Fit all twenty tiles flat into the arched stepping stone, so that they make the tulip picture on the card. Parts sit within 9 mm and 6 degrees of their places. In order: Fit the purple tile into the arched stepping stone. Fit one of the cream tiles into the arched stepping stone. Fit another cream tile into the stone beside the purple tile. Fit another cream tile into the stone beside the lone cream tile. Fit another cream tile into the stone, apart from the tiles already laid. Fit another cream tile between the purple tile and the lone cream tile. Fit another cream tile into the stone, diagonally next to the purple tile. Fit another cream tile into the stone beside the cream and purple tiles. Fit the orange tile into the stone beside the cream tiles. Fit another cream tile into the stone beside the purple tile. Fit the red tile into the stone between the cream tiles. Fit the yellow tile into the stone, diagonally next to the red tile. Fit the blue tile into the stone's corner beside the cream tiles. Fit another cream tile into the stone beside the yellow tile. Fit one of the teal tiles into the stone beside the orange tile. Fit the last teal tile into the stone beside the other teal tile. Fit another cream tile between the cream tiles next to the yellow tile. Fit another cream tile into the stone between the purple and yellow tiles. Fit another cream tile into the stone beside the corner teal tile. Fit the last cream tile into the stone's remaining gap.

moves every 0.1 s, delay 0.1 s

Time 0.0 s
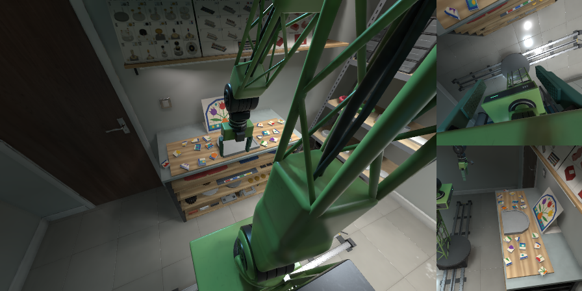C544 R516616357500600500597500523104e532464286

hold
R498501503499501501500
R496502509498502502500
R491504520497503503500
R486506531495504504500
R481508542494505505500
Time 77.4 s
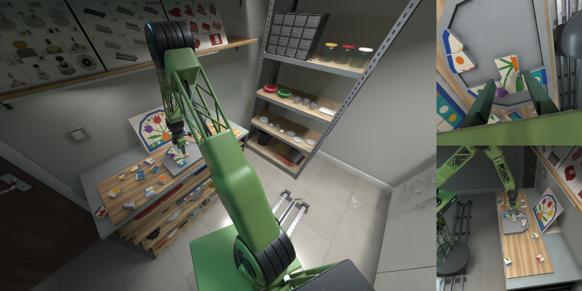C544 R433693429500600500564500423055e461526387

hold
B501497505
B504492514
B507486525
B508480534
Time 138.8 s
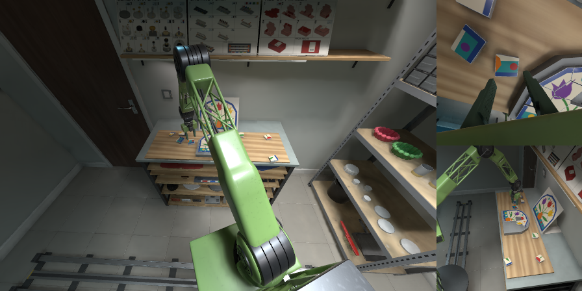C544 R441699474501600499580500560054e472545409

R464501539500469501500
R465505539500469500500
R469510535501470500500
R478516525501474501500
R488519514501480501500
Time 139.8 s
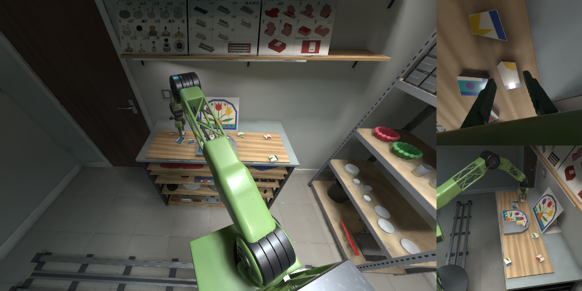C544 R419708498500600500510500599054e460572418

hold
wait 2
R500504500500499500500
R499507501500498500490
R499509501500498500500
R500508500
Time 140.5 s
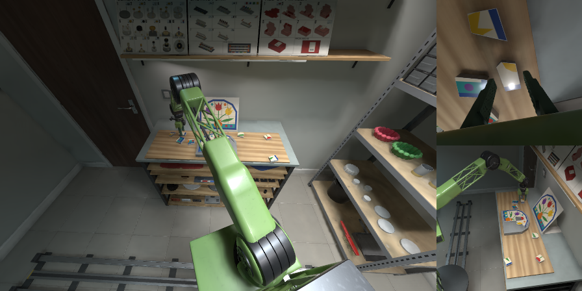C544 R419709498500600500509500600054e460573418

R500506500
R500505500
R500503500
hold
R500500500500500500480
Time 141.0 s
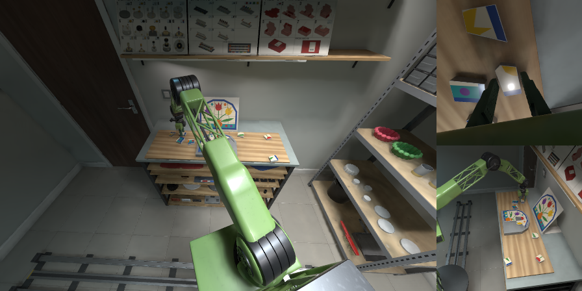C544 R419712498500600500508500600044e460575419

hold
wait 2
R500500500
hold
hold
R500494500
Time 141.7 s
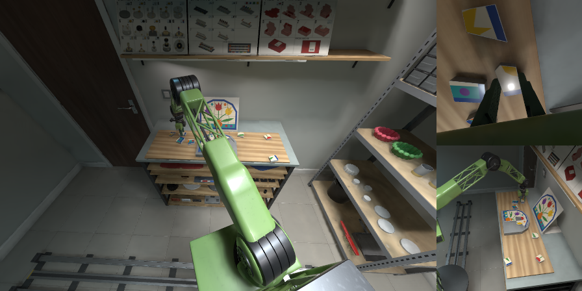C544 R419713498500600500508500600035e460575419

R501486500
R505473498
R512465496
R529469490500499500500
R544480485
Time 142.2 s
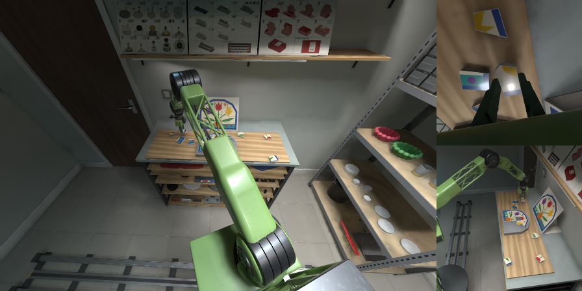C544 R421702498500600501508499600035e462567417

R553490482499499500500
R555496481499498500500
R555500481
R555500481
R556500481499499499500
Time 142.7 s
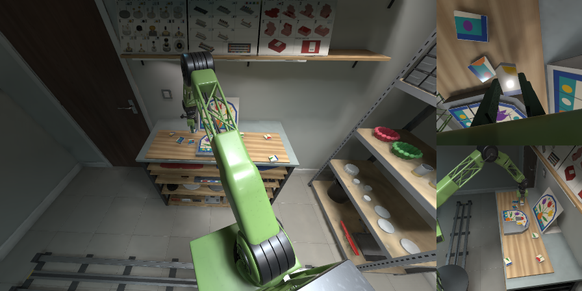C544 R452697487499600500506500600035e482547414

R556499481499498499500
R555500481
R555499481500499500500
R555500481500498500500
R555499481
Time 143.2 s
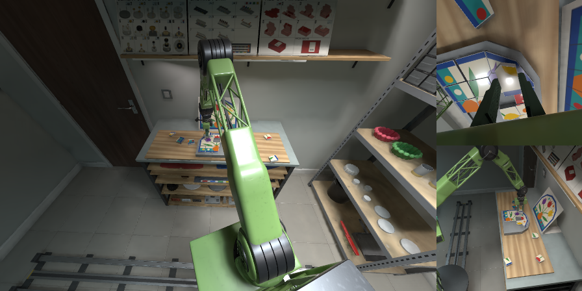C544 R479697478500600500503500600035e497539413

R555500481
R555500481500499499500
R554500481500498499500
R550502482
R540506487499499500500
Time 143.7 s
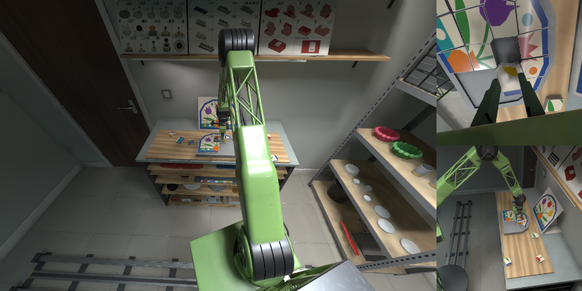C544 R512697466500600501500499600035e520531412

R527509491
R514509495
R506506498
R501503500
R500501500
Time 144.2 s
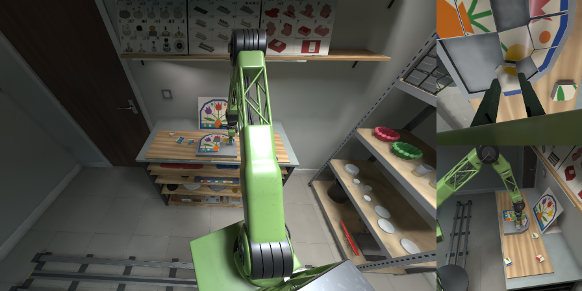C544 R523701463500600500500500600035e526533414

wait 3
R500501500
R500502500500499500500
R500503500
R499504500
R500504500
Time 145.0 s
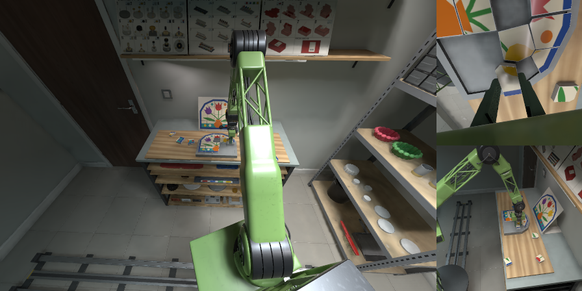C544 R523702463500600500499500600035e526534414

R500505501
R500505500
R500505500
R500504500
R500504500
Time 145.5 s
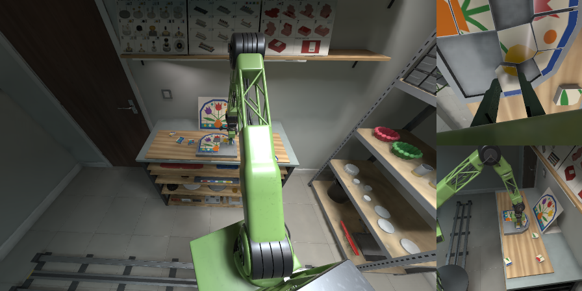C544 R523705463500600500499500600035e525536416

R500504501
R501503502
R502501502
hold
hold
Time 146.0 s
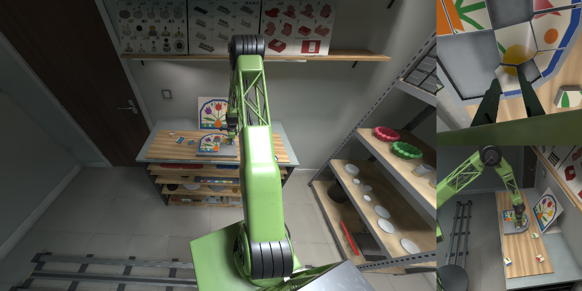C544 R523706464500600500499500600035e526537417

R500501500
hold
hold
R500500500500500500510
R500500500500500500507
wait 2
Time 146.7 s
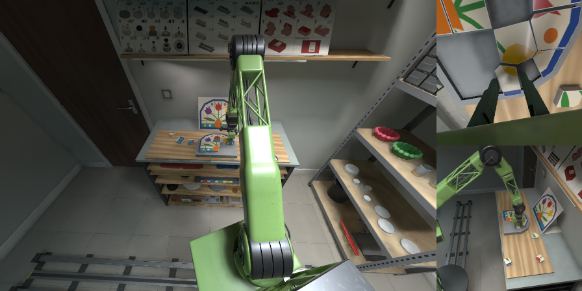C544 R523706464500600500499500600042e526537417

hold
hold
R499494500
R495487501
R481482502
R466481504500498500530
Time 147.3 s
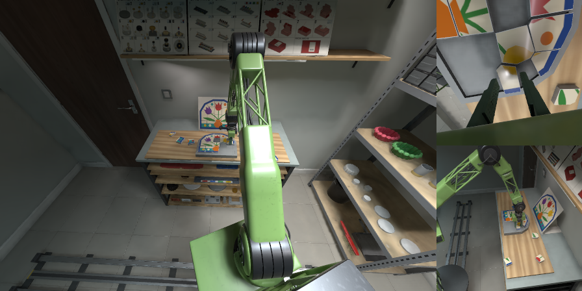C544 R521703464500600500499500600042e525535416

R451488506500496500500
R443496507500496500500
R439500508500496500500
R438500507500495500500
R438500507500495500500
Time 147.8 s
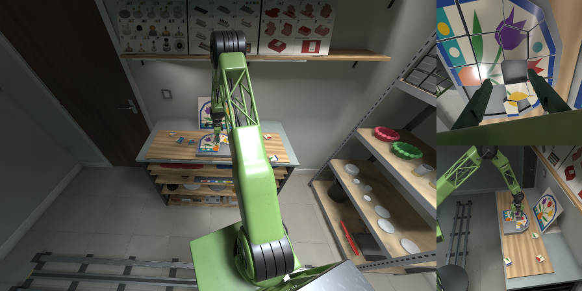C544 R492698467500600500492500600072e507534412

R438501508500495501500
R439500508500495501500
R439500507500495500500
R440504507500495500500
R445507507501495501500
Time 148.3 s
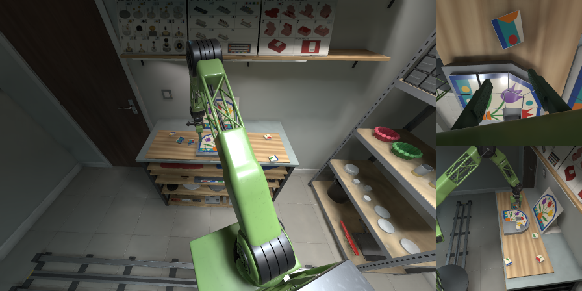C544 R455699472501600500481501598072e480541410

R461514505501496501500
R478520503500497500500
R490517502
R497510500
R500503500
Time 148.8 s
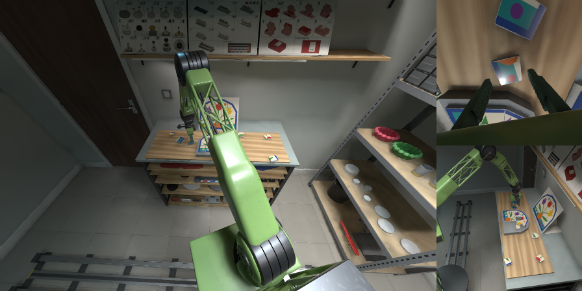C544 R443706473501600500477500597072e472549411

hold
hold
hold
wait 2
R500504499
R499507500500501500490
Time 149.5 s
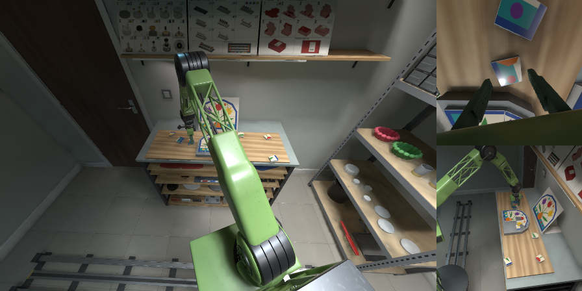C544 R443707473500600500477500597072e472550411

R499509500
R500509500
R500507500
R500505500
hold
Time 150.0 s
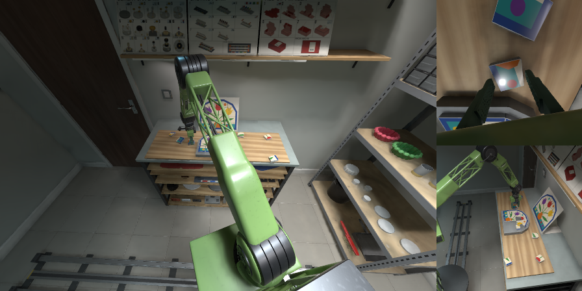C544 R443711473500600500478500598062e471553413

hold
R500500501500500500480
hold
hold
hold
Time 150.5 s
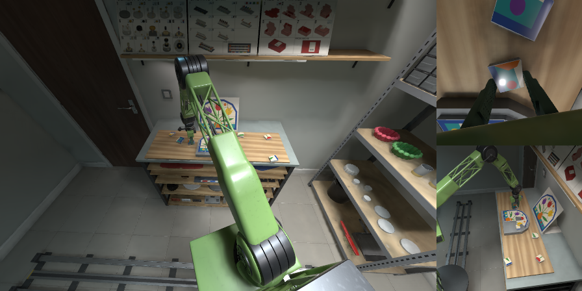C544 R443712473500600500478500598053e471553413

hold
hold
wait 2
R500494500
R501486499
R505473497500502500500
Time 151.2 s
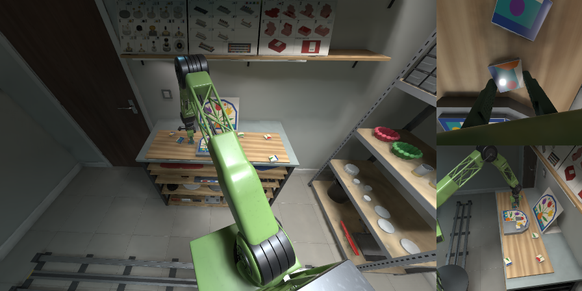C544 R443710473500600500478500598052e471553413

R512465494500503500500
R528469486500505500500
R543480480500506500500
R551491477499507500500
R553497475499507500500
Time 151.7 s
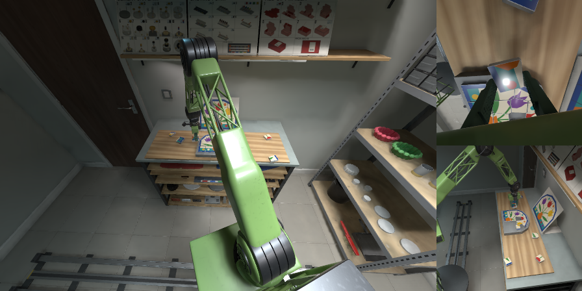C544 R458696466500600501486499599052e480538407

R553500474500507500500
R554500474500507500500
R554500475499507500500
R553500476499507499500
R552500475499507499500
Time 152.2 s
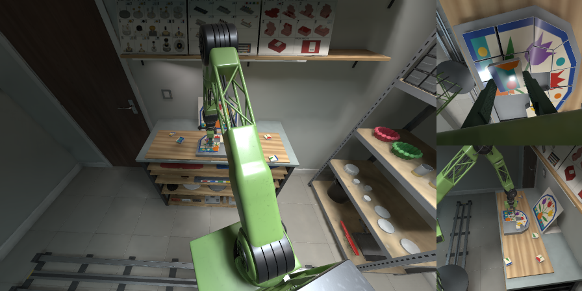C544 R490696451500600500501500600052e502527406

R548502477500507500500
R538505482500506500500
R527509487500505499500
R514509493
R505507498500501500500
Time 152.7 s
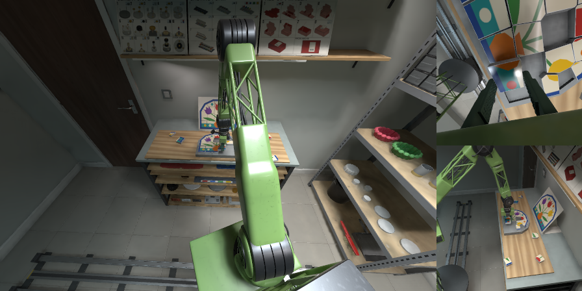C544 R508700443500600500511500599052e513526407

R501503500
R500501500
hold
hold
hold
R500500500
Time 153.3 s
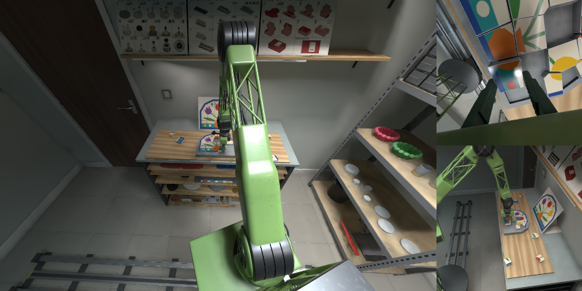C544 R508700443500600500511500599052e514527408

R500501500
R501503500
R501504500
R500505500
R499505500
R500505500
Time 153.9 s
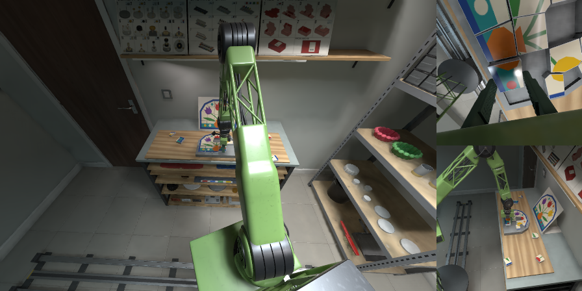C544 R509703443500600500511500599052e514529409

R500505499
R500505499
R500505500
R500504500
R498502499
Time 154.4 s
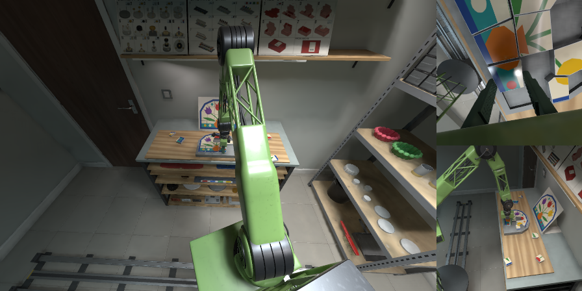C544 R509705442500600500511500599052e513531411

hold
R499500499
hold
hold
R500500500499500500510
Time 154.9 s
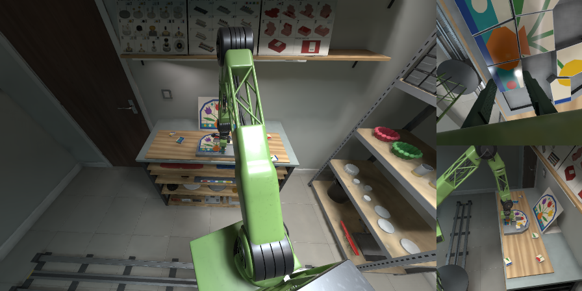C544 R508706442500600501511499599052e513531411

R500500500499500500507
hold
hold
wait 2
R498494501
R494487502500499500500
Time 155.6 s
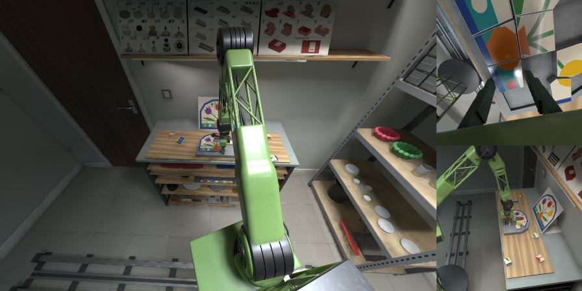C544 R508705442500600500511500599059e513530410

R481483507501496500500
R466485514500491500509
R452491520500485500500
R445496523500480500500
R442499523500478500500
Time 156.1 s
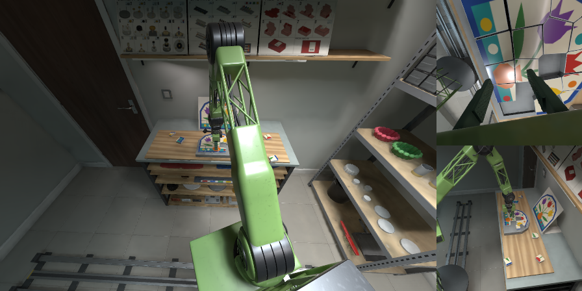C544 R491699449500600500494500600068e504528406

R441501524500477500500
R441501524500477500500
R441500524500477501500
R441500524501478501500
R441500525501478501500
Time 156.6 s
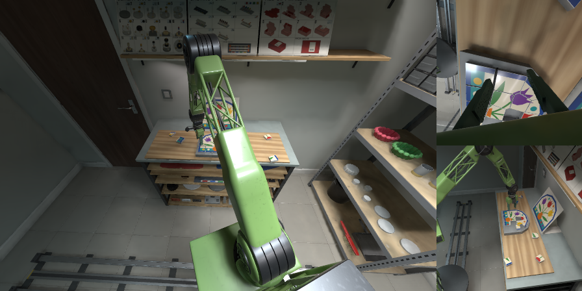C544 R455698463500600500448500586068e479537406

R441500524500477500500
R442501524500477500500
R444504523501478501500
R448507522501479501500
R462515516500481500500
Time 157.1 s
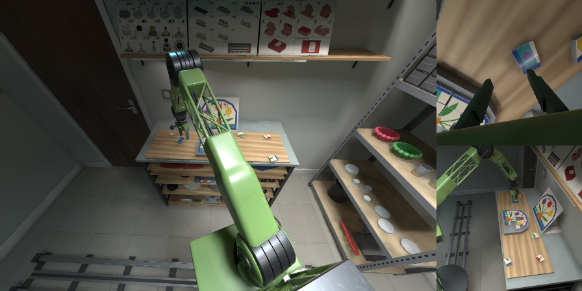C544 R427699475500600500420500560068e465548407

R478520509500485500500
R491517504501491501500
R497510502501496501500
R500504501
hold
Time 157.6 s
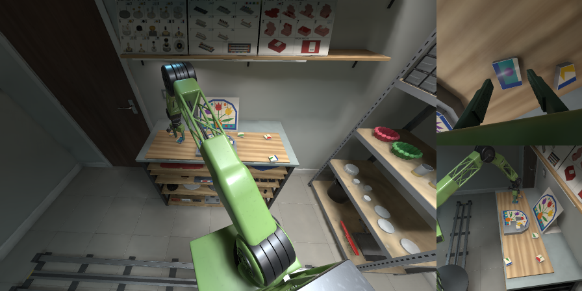C544 R418707479500600500410500543068e457559410

R501500499500500500500
hold
R500500500
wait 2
R500504500
R500507500500499500490
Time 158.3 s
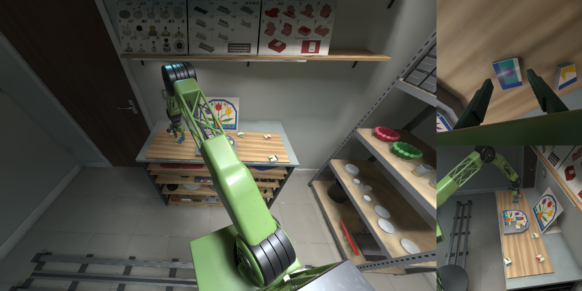C544 R418707479500600500410500543068e457560410

R500509500
R500509500
R500508500
R500505501
hold
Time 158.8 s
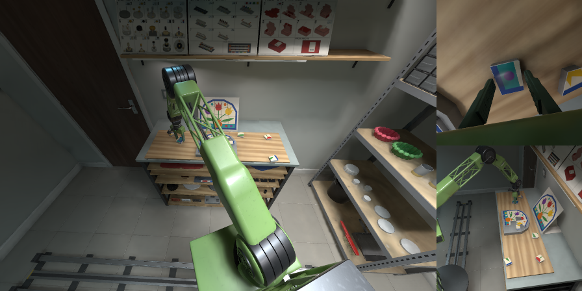C544 R418711478500600500409500542058e457562411

R500500500
R500500500500500500480
R500500500
hold
hold
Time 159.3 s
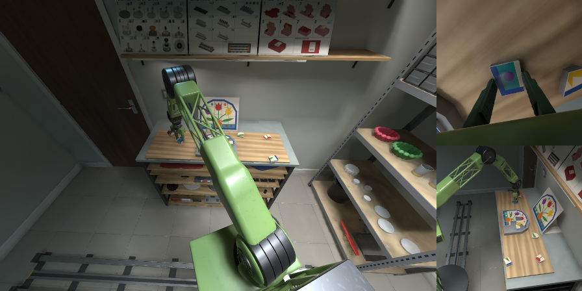C544 R418712479500600500409500542049e456563411

hold
hold
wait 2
R500494500
R501486500500501500500
R505473498500503500500
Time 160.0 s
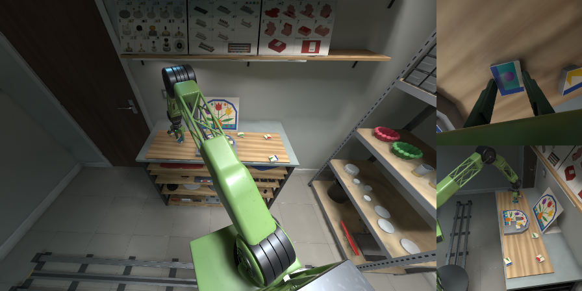C544 R418710479500600500409500542049e457562411

R513465495500507500500
R529469489500511500500
R544480484500515500500
R552491482499517500500
R555496480499517500500
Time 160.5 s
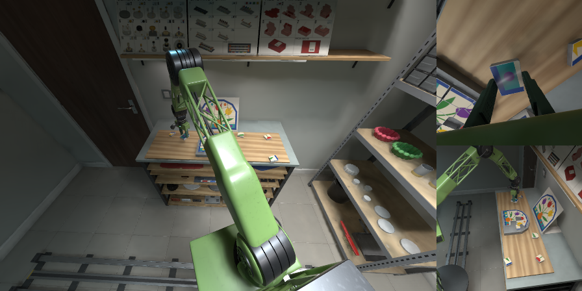C544 R433696473500600501419499559049e466547406

R555499480500517500500
R555500480500517500500
R555500480499517499500
R556500480499517499500
R555499480499517500500
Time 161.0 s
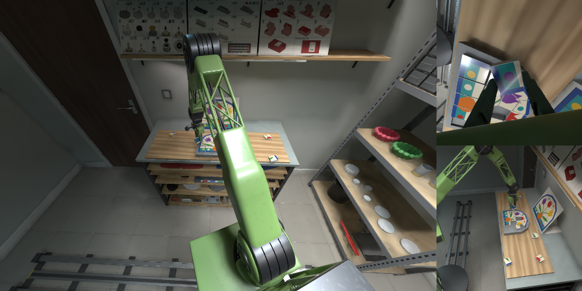C544 R464696462500600500442500582049e483535406

R555499480500517500500
R555500480500517499500
R555500480499517499500
R555500480499517500500
R555500481500517500500
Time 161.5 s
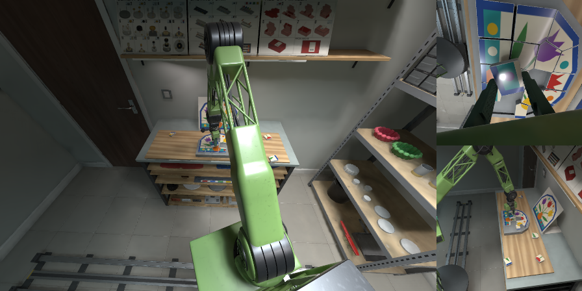C544 R494696452500600500472500596049e502527406

R554500481500517500500
R550502481499516500500
R540506485499514499500
R528509490500511499500
R514509495500507499500
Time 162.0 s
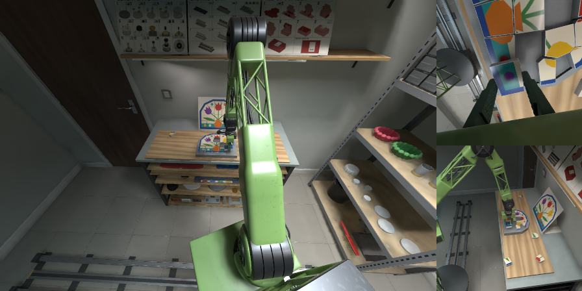C544 R520698442500600500501500600049e522524407

R506507498500503500500
R501503499500501500500
R500500500
hold
hold
hold
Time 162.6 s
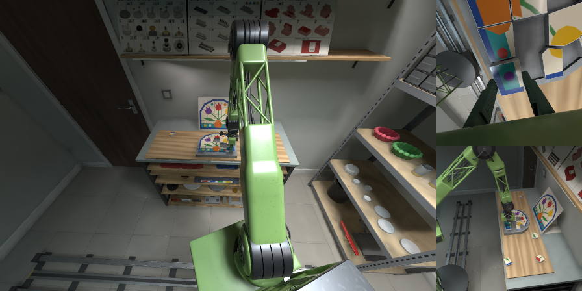C544 R522700441500600500506500600049e525526408

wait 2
R500501500
R500502500
R501503501500499500500
R501504500
R500504500
R499505500
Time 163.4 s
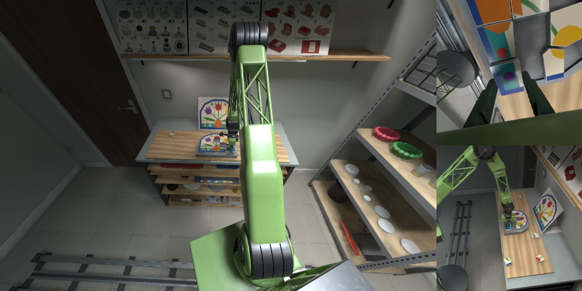C544 R522702442500600500505500600049e525527409

R500505500
R500505500
R500505500
R500505500
R500504500
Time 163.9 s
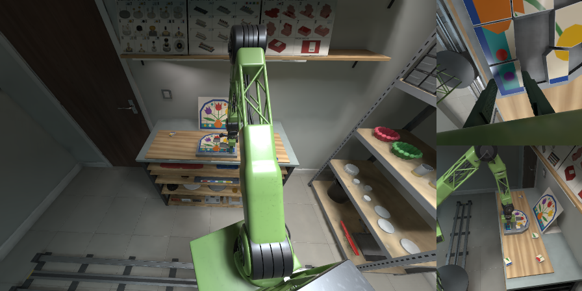C544 R522705442500600500505500600049e524530411

R500502499
hold
hold
hold
R500500500500500500510
R500500500500500500507
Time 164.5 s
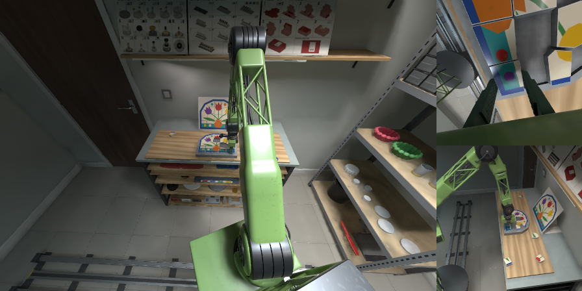C544 R522706441500600500505500600049e524531412

hold
hold
hold
hold
R499494500
R495487502
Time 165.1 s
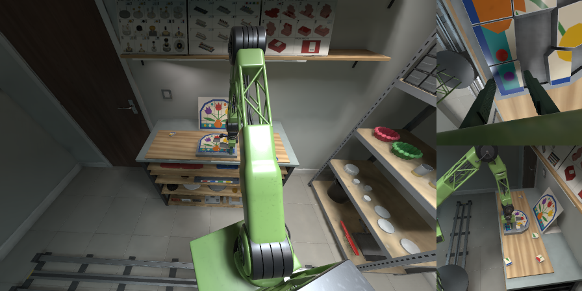C544 R522706441500600500505500600056e524531412

R481483508
R466485515500500500511
R453491522
R446496524
R442500526
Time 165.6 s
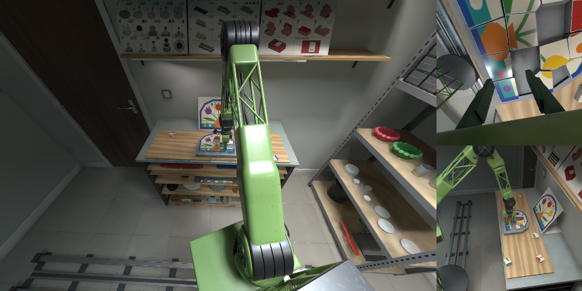C544 R509699448500600500505500600067e514527408

R442500526
R442500525
R442500526
R442500526
R442501526500499501500
